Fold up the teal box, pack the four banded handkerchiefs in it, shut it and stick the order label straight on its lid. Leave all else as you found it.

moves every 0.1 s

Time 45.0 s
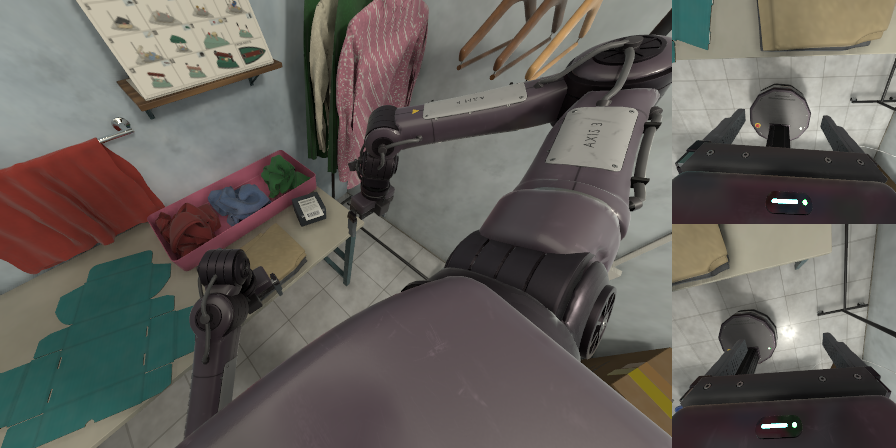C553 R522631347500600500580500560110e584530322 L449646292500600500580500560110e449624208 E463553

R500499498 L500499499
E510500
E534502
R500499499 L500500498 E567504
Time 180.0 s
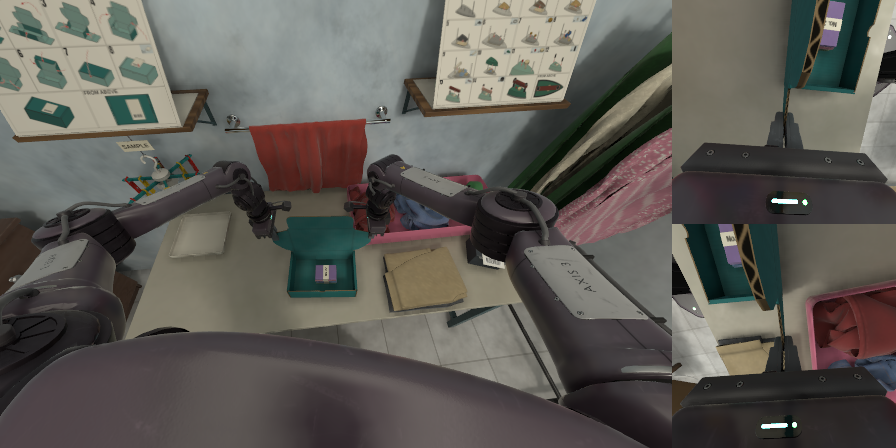C556 R530669352500600499500501600002e565570294 L446670351514599499501499400002e397579293 E510555

R500499489500516500500 L501499492500484500500
R499499485500523500500 L502499489500477500500
R497499482501527501500 L504499487500472500500
R495499481501530502500 L506499487500470500500
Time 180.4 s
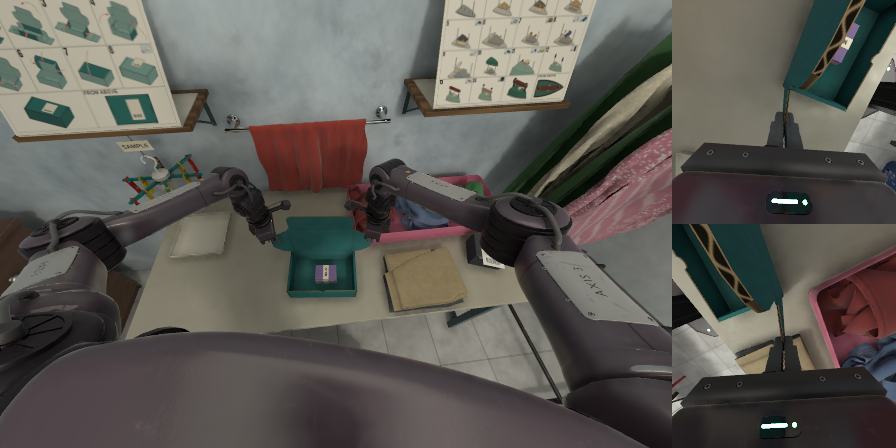C556 R529669346500600500531500595002e571572292 L447670347513599504533500406002e393580289 E510555

R493499482502532504500e516508493 L507499487501469500500
R490500483504533506500 L508500487501468500500
R488500484507532507500 L509500487502467500500
R487501484512532509500 L511501487503467500500
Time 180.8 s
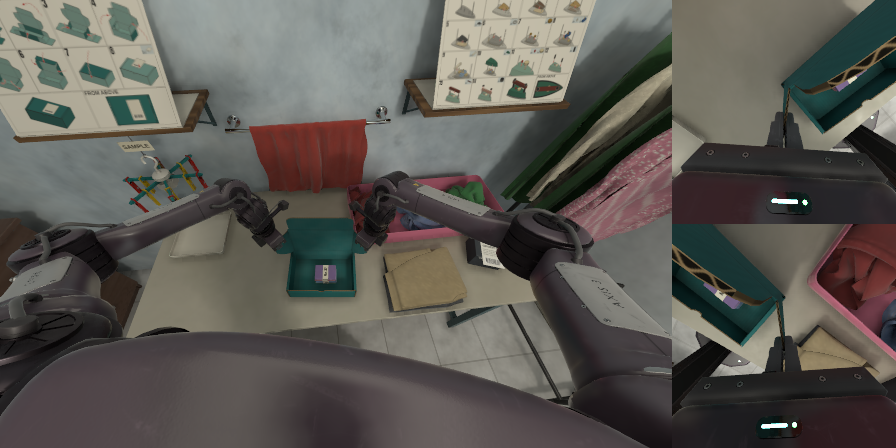C556 R525670339496600506572498570002e579577287 L450671342509599512573502432002e391582285 E510555

R485501486516532511500 L512501487503468499500
R484502488521531511500 L512501488503469498500
R484502490525530511500 L513502490504469498500e506509500
R486503492526526509500e515515481 L511503492505473498500
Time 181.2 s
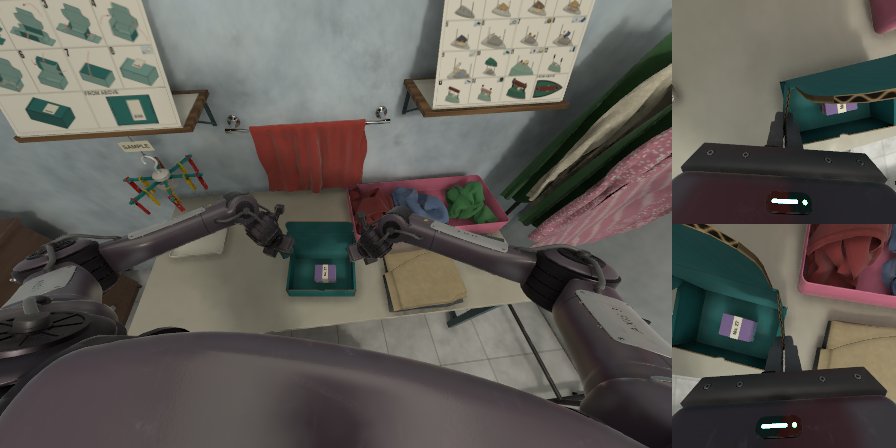C556 R518671335492592538596497528003e591587276 L454671338503597522596503474002e391586283 E510555

R488503493526521507500e505503495 L509503492505478498500
R490504492525518505500e494497506 L508504492506482497500
R492506490520516504500e483497513 L507506491510486497500
R493509489517513503500e473495519 L505507489512490498500
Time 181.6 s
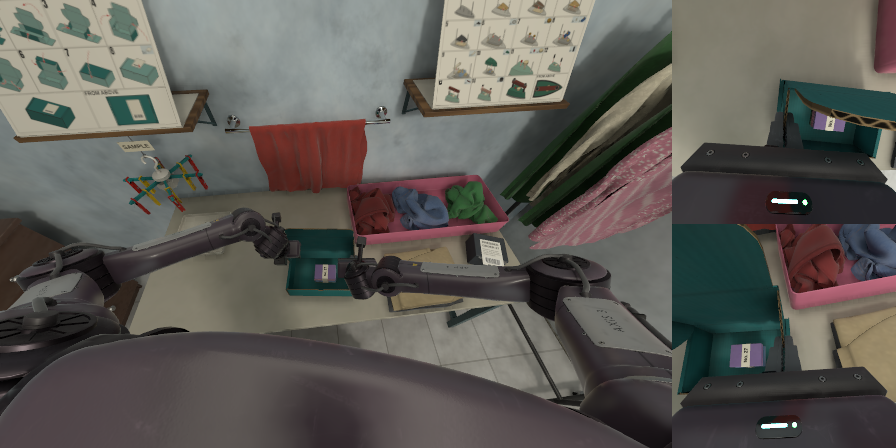C556 R513672332500575566600500500003e589588277 L457673336500595532600500500002e390588279 E510555

R495511489516507502500e466490524 L503509488514495499500
R499511489515502501500 L502509489514498500500e491492494
R501510491513499500500 L502508491512500500500
R501509495512498499500e469501510 L502507494510500501500
